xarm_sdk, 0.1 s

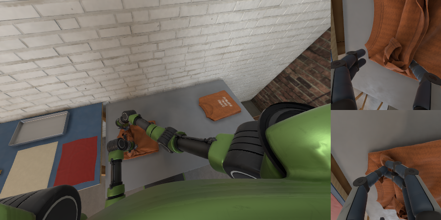R 531 217 63, 5 10 -99, -10 -99 -11, 0, tips 0 -4 146, 12 7 148, -12 1 146. L 346 210 64, 6 30 -95, 14 -95 -29, 91, tips 0 55 146, 12 -53 147, -12 -53 146. Base. Head -15 58. Camera 99 -16 931, 51 -14 -85, -26 -97 0
right.set_servo_cartesian([531.1, 217.2, 62.6, -173.8, -2.4, -6.2])
right.set_gripper_position(0)
right.move_thumb(0.0, -4.4, 145.6)
right.move_index(11.5, 7.3, 148.2)
right.move_middle(-11.5, 1.0, 145.6)
left.set_servo_cartesian([345.5, 210.1, 63.8, -162.8, -5.5, 6.8])
left.set_gripper_position(610)
left.move_thumb(0.0, 54.7, 145.6)
left.move_index(11.5, -52.8, 146.8)
left.move_middle(-11.5, -53.0, 146.4)
base.move(0.0, 0.0, 0.0)
head.move(-14.9, 58.1)

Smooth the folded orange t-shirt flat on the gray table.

right.set_servo_cartesian([532.8, 222.7, 61.1, -175.2, -2.5, -6.1])
right.move_thumb(0.0, 11.6, 137.2)
right.move_index(11.5, -9.6, 140.3)
right.move_middle(-11.5, -8.1, 141.3)
left.set_servo_cartesian([344.1, 217.8, 70.6, -162.7, -5.4, 6.8])
left.set_gripper_position(607)
left.move_thumb(0.0, 54.8, 145.6)
left.move_index(11.5, -52.7, 146.7)
left.move_middle(-11.5, -52.8, 147.1)
base.move(0.0, 0.1, 0.0)
